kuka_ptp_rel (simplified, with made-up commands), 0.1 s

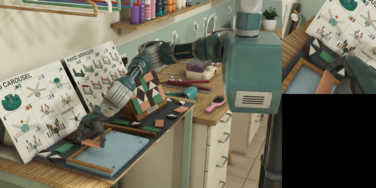R joints 76 26 -97 102 38 -90 106, 554 -22 957, 2 0 -100, 91 -40 2, 68, tips 14 3 124, 24 87 125, 7 86 125, -10 43 56, -22 42 50. Torso joints 787. Base. Camera 245 1249 1609, 10 -93 -34, -99 -11 1

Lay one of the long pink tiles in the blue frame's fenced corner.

PTP_REL {A1 -0.45, A2 -1.83, A3 -0.43, A4 -1.21, A5 -0.45, A6 0.33, A7 -0.01}
GRIP(53.2)
SET_torso({t1 0.9})
